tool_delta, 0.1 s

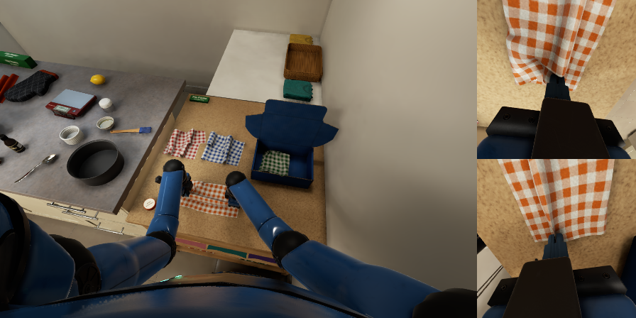R -9 911 364, 0 100 0, 21 0 98, 2. L -246 910 417, 0 100 0, -21 0 -98, 2. Base. Head 7 56. Camera 948, 0 83 56, 100 0 0

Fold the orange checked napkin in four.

R500500503500500500502 L500502503500500500501 B500500500
